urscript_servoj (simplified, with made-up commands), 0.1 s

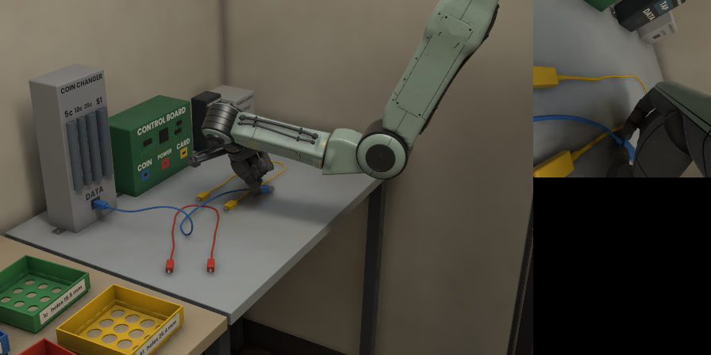R joints 1 16 83 -44 -104 55, 532 -146 8, -40 -12 -91, 29 -96 0, 3, tips 23 39 128, 24 70 130, 8 53 79, -14 49 71. Torso joints 726. Camera 46 1352 782, 27 -86 -42, -95 -30 0
servoj([0.0115, 0.2798, 1.4441, -0.7684, -1.8214, 0.9518])
rq_move(248)
set_thumb([0.023, 0.039, 0.128])
set_index([0.024, 0.070, 0.130])
set_middle([0.008, 0.053, 0.079])
set_ring([-0.014, 0.049, 0.071])
set_torso([0.726])

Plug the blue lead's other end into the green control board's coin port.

servoj([0.0044, 0.2461, 1.5188, -0.7747, -1.7592, 0.8254])
rq_move(255)
set_thumb([0.023, 0.044, 0.126])
set_index([0.025, 0.065, 0.128])
set_middle([0.008, 0.053, 0.077])
set_ring([-0.014, 0.050, 0.069])
